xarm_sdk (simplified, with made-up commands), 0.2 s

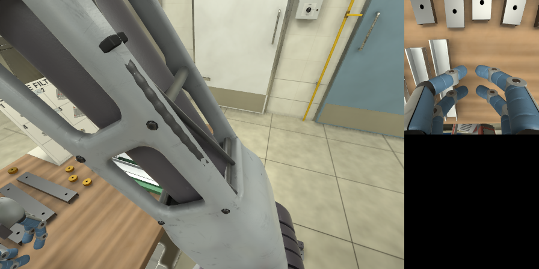R 674 270 90, 0 0 -100, 38 -92 0, 12, tips 19 -14 146, 18 14 146, -18 14 147, -18 -14 146. Base. Camera 277 126 535, 53 -58 -62, -74 -67 0
arm.set_servo_cartesian([674.1, 269.6, 90.3, 179.8, 0.1, 22.4])
arm.set_gripper_position(80)
arm.move_thumb(18.7, -14.0, 146.2)
arm.move_index(18.4, 13.9, 146.1)
arm.move_middle(-18.4, 14.3, 146.6)
arm.move_ring(-18.4, -13.9, 146.4)
base.move(0.0, 0.0, 0.0)

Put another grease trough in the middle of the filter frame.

arm.set_servo_cartesian([656.8, 307.1, 89.7, 180.2, 0.1, 22.4])
arm.set_gripper_position(82)
arm.move_thumb(18.7, -14.2, 145.9)
arm.move_index(18.4, 13.6, 145.8)
arm.move_middle(-18.4, 14.7, 146.2)
arm.move_ring(-18.4, -14.1, 146.4)
base.move(0.0, -0.1, 0.0)
